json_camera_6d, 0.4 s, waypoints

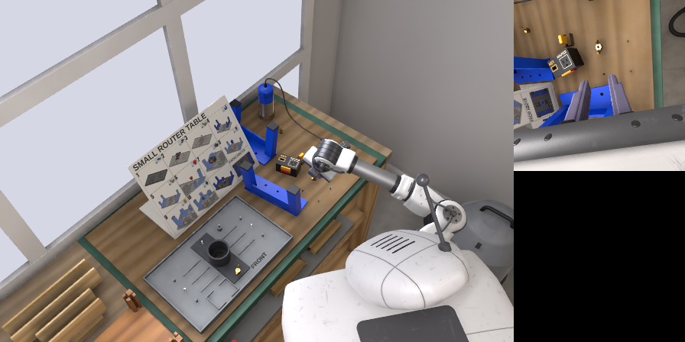R 195 2 1567, -3 23 97, 75 64 -13, 27. Base. Camera 1392, -4 -62 -78
{"arm": {"position": [0.195, 0.002, 1.567], "rotation": [0.656, -0.731, 0.189, 0.754, 0.644, -0.130], "gripper": 0.027}, "base": [0.000, 0.000, 0.000]}

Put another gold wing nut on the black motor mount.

{"arm": {"position": [0.207, -0.001, 1.693], "rotation": [0.680, -0.584, 0.444, 0.733, 0.515, -0.445], "gripper": 0.027}, "base": [0.000, 0.000, 0.000]}
